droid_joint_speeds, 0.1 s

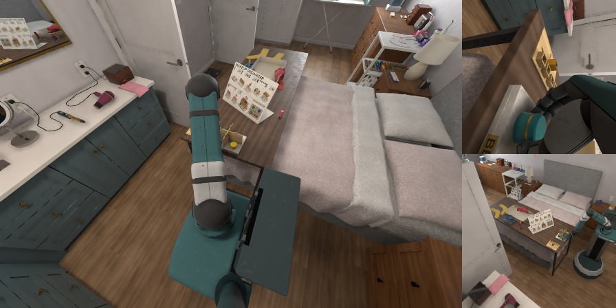R joints 64 50 121 -41 -52, 277 -490 864, -26 -55 -80, 90 -43 0, 39, tips 16 18 124, 22 72 125, 4 72 125. Torso joints 707. Base. Head -70 55. Camera -35 105 1648, 20 -54 -82, -94 -34 0

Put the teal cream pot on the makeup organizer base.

[0.00, 0.00, 0.00, 0.00, 0.00, 0.75, 0.000, 0.000, 0.000, 0.000, 0.000, 0.000, 0.000, 0.000, 0.000, 0.000, 0.000, 0.000, 0.00, 0.00, 0.00]
